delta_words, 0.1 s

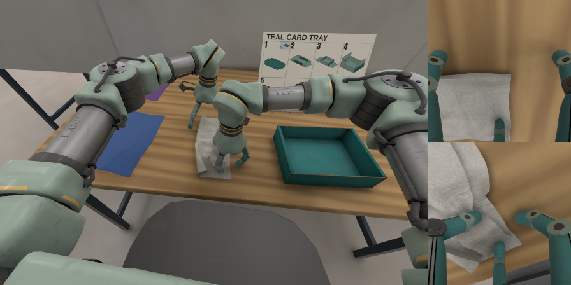R 44 462 318, 0 100 0, 42 0 -91, 52, tips 0 -35 146, 28 16 146, -30 17 146. L -41 454 542, -12 99 2, -37 -6 93, 142, tips 0 82 146, 71 -41 147, -71 -41 146. Base. Head 9 49. Camera 1278, 0 75 66, 100 0 0

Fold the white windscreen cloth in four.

R right 2 near 4 close 15t500509499i489493497m512493497 L left 1 down 3 tipleft 1 close 1t500500500i500500500m505502503 B500500500 E501500
